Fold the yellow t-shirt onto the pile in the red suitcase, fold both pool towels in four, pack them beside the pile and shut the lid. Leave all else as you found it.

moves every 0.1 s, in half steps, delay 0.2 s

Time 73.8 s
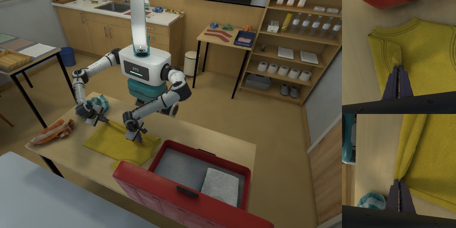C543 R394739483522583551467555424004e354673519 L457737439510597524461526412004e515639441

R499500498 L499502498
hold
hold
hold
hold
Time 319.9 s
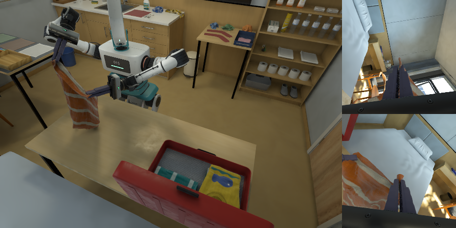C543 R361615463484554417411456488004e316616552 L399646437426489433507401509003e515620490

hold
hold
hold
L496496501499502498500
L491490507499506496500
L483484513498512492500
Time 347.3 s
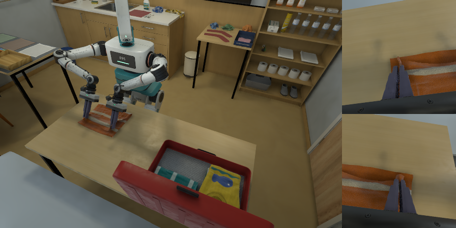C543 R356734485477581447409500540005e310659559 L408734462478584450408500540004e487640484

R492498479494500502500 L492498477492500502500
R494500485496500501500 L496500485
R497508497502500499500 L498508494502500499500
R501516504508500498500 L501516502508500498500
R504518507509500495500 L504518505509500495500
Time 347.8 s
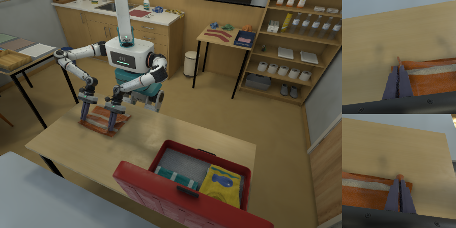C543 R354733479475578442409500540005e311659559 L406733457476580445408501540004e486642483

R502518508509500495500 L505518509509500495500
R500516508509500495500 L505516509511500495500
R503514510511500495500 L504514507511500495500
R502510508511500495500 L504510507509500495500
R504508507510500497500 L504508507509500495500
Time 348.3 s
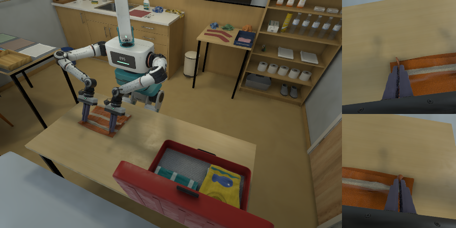C543 R355738481478583449408500540005e311660558 L407738458480586453408500540004e486643483

R504506507510500497500 L502506506509500495500
R502506506507502496500 L502506506508500498500e494496500
R501504504505500496500 L504506505506500498500
R501504504506500498500 L504504505505500496500
R501504504 L503504503
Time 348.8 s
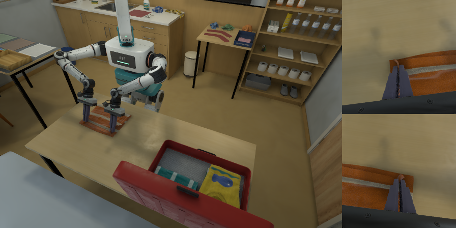C543 R356740483481588457409500540005e312660558 L408740460482590459408500540004e485643483

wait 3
L500502500500500500503
hold
R498500501500500500510 L502502499500500500506
R498500501500500500505
hold
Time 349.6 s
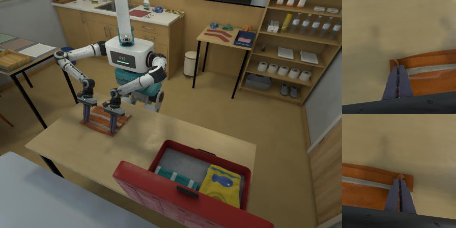C543 R356740484482589458408500540005e312660557 L408740461483591461408500540004e485642483

L500500500500500500497
hold
R500500500500500500495
R500500500500500500497 L500498500500500500509
hold
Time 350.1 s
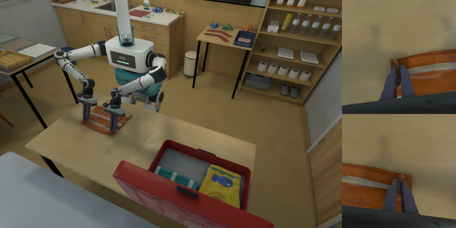C543 R356740484482589458408500540009e312660558 L408741461483591461408500540009e485642483

R500500500500500500503
hold
hold
hold
R498502501500500500507 L500500500500500500504
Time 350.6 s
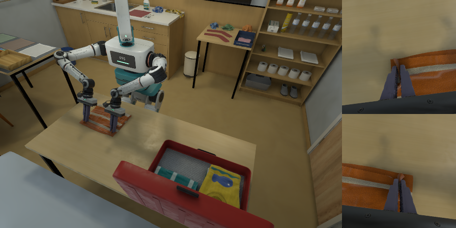C543 R356740484482589458408500540006e312660558 L408740461483591461408500540008e485642483

hold
R498500501500500500512 L502500499500500500505
hold
R500500500500500500506 L501502498500500500506
R498500501 L503502497
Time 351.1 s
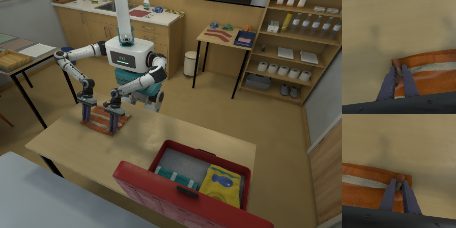C543 R355740484482589458408500540018e312660558 L409740461483591461408500540017e485642483

R496500501 L506500498
R497500503 L506500498502500499500
R495500504502500499500 L507500496502500499503
R491500505 L509500495
R488498503502500499504 L509498495
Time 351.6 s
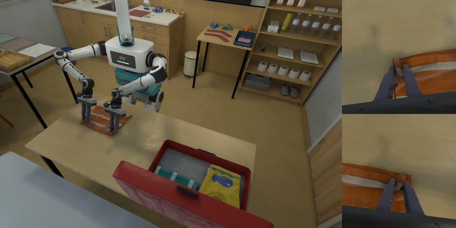C543 R355740484482589458408500540024e311660558 L409741460483591461408500540023e486642483

R487498506 L511498495502500499500
R485496506502500499505 L511498495
R487496506 L510498493502500499500
R489490505503500497500 L509492495503500497505
R491480507505500496503 L509482495505500496500
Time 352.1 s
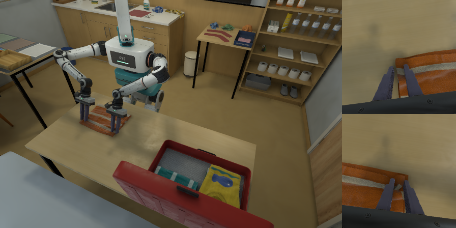C543 R352740485482590460408500540024e309660561 L412740459483591463408500540026e489642483

R491470507508500498505e496478507 L507470496507500496508
R494462508508500498500e498470507 L505462496508500498500
R495468505506500498500 L503468497506500498500
R497486503
L500498500
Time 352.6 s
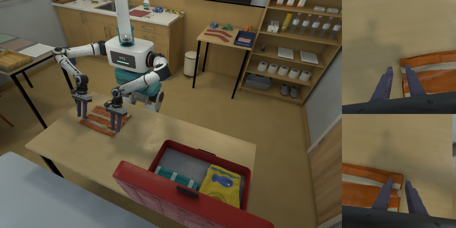C543 R349735487484592464408500540034e308655564 L414735457486593467408500540033e492639484

hold
R500500500
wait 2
R505476509505500496503 L494476500505500496503
R509452518509500495506 L488450501511500495506e487476506
R511448526511500495500 L484446502511500495500e483474507
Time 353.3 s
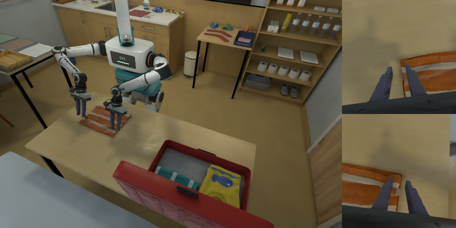C543 R349732488485593466408500540034e308654564 L415732457486594468408500540034e492639485

R515460531511500495505 L482460503511500495509
R518474534511500495500 L478478504509500495500
R524486539512500497503 L477490507508500498503
R535492544512500497500 L477498508508500498500
R547494549509500495503 L475500507507500496503
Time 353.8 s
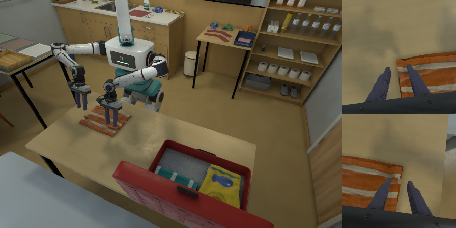C543 R352721495489596474408501540043e307649566 L410721458491597478408500540043e487634486

R553496549509500495500 L471502508507500496500
R557496548509500495503e514486484 L470502511506500498503
R560496541509500495500 L472500510506500498500
R557498534510500497500 L472500510506500498500
R551500525508500498500 L470500511506500498500
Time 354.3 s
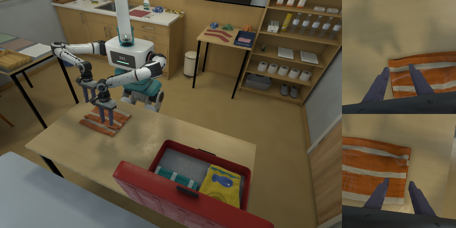C543 R365719508493598483408500540052e309646564 L403721460494599484408500540052e479636485

R545500519507500496500 L470500511506500498500e464502504
R541500511505500496500 L468500513504500499500
R540502508505500496500 L468500513503500497500
R541504505 L470500511503500497500
R540504501504500499500 L470500511504500499500
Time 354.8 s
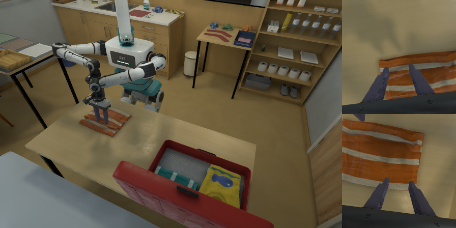C543 R379718514495599490409500540052e315645556 L395721463496599490408500540052e469637486

R539504499504500499500 L470500513504500499500
R537504498503500497500 L470502513504500499500
R536504496 L470500513504500499500
R538506493501500498500 L470500513504500499500
R537506492504498499500e531498477 L472500512504500499500e466504512
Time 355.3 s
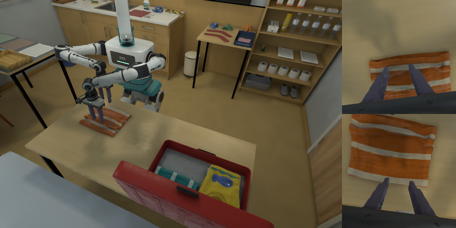C543 R389720515497600493408500540052e323646549 L386721467498600494408500540052e460640487

R533506491 L472500512504500499500e468502513
R519502495 L483500507
R506502498
L500500500
R500500500
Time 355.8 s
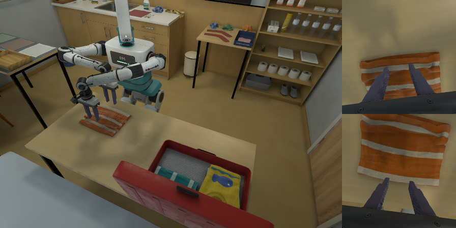C543 R398721513498600495408500540052e330646543 L379721470499600497408500540052e452642490

R500500500499500498520
R499504498 L499504498
R499510498502500499540 L499510498
R499516496 L500516500
R498518494500500500529 L500518500
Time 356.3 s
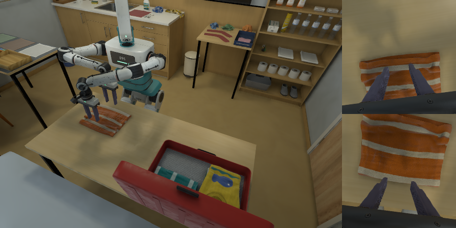C543 R398722513499600495408501540073e329646543 L379722470499600497408500540052e452642490

R496522495 L499522498
R496526493502502499514 L499528498
R495532491 L500532500
R497534490 L500532500
R497534490 L500534500
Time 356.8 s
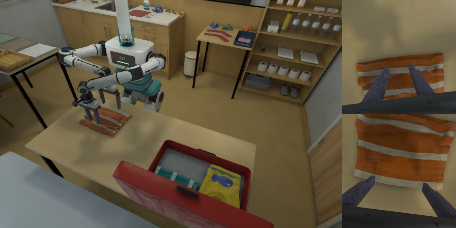C543 R397727511499600496408500540126e330649543 L379727470499600497408500540052e451645489

R497534490501500498500 L499534498
R496532493 L499532498e498510501
R496528493 L499530498
R498524494500500500500 L500522500
R498520494 L499520498
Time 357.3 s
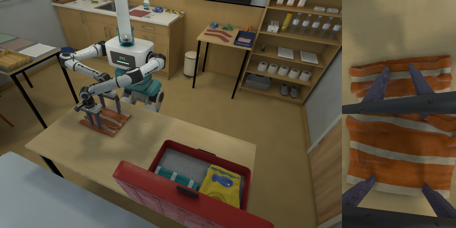C543 R396736509500600498409501540126e330655542 L379736469499600497408500540052e451650489

R498514494 L499516498
R499512496 L500512500
hold
R500502500
hold
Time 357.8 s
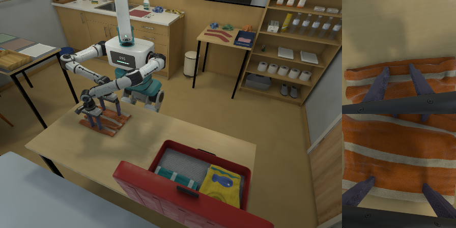C543 R396741507500600498409501541126e330658541 L379742469499600497408500540052e450653489

R500500500502500499500
hold
R500500500500500500500
L500502500
R500502500 L500504500
L500506500
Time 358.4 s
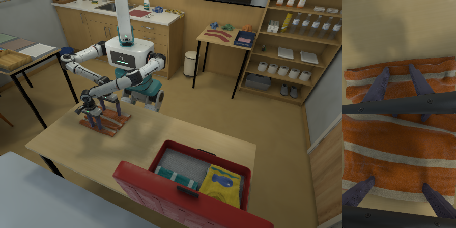C543 R396742507500600499409500540126e330658541 L379742469499600497408500540052e450653489

R500502500 L500506500
R500502500 L500508500
R501504502
hold
R502502506
R505502509
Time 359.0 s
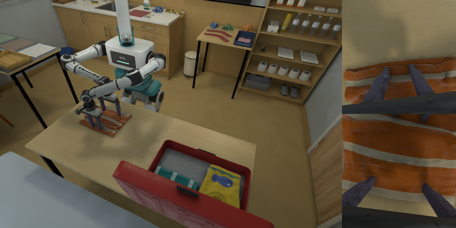C543 R396742507500600498409500541126e330659541 L379742469499600497408500540052e450653489

R505504511
R506504513
R506504515
R506504515
R506504515
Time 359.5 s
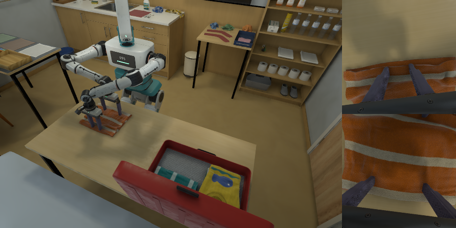C543 R397742510499600498409500541126e330659541 L379742469499600497408500540052e450653489

R506504515
R507504517
R507504517
R506504515
R504504513
